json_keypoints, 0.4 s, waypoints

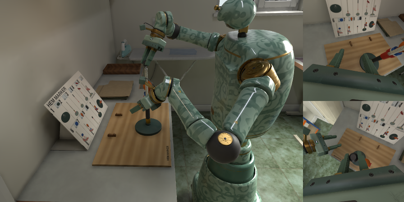R 496 2 395, 42 36 -83, 65 -76 0, 25. L 525 162 243, 66 -38 -64, -50 -87 0, 57. Base. Camera 411 940 713, 6 -87 -49, -100 -5 -3
{"right": {"points": [445.9, -41.5, 494.6, 481.4, 18.7, 394.5, 510.6, -15.3, 394.5]}, "left": {"points": [445.7, 208.1, 320.1, 506.0, 128.8, 243.0, 544.3, 195.4, 242.8]}, "base": [0.0, 0.0, 0.000]}

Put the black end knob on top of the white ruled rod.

{"right": {"points": [446.1, -41.4, 487.6, 484.3, 15.3, 387.4, 507.3, -11.0, 387.4]}, "left": {"points": [445.7, 208.0, 320.0, 506.1, 128.7, 242.9, 544.4, 195.3, 242.7]}, "base": [0.0, -0.1, 0.000]}
